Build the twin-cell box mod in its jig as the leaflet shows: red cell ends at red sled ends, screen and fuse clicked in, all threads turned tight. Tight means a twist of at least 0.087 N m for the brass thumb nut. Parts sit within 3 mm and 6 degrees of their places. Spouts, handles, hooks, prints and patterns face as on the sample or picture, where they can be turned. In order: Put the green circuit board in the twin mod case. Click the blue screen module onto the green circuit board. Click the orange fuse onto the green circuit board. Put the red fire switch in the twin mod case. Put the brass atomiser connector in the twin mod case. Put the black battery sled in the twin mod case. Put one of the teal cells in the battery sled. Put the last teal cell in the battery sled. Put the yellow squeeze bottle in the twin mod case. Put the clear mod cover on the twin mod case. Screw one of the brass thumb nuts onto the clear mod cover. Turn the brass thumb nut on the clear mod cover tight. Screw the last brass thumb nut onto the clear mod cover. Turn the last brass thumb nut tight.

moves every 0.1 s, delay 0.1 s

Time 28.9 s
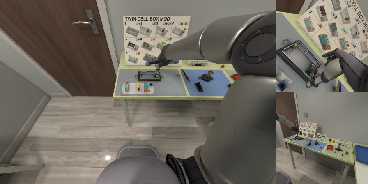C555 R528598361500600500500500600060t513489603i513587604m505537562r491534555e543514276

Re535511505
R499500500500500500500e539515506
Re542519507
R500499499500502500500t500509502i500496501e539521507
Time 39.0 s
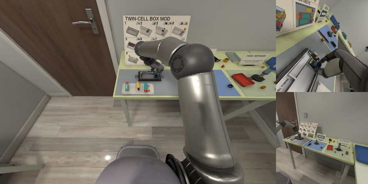C555 R528606358502600495600498491005t514526604i513551605m505538553r492536547e530536295

R499502499m500500499r500500499
hold
R499501499
R500502499
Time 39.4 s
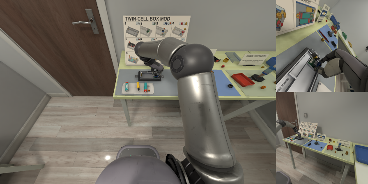C555 R528606357502600495600498491005t515527604i513551605m506538553r492536547e530536296

hold
R500503499
hold
R500504499
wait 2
R500505499
R500507500
R500508499
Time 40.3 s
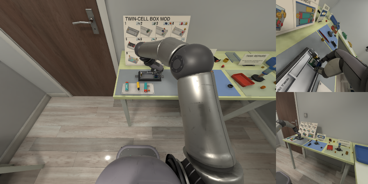C555 R528606358502600496600498491005t515527604i513551605m505538552r492536547e530536296

R500509499
R500510499
R500511499
R500511499
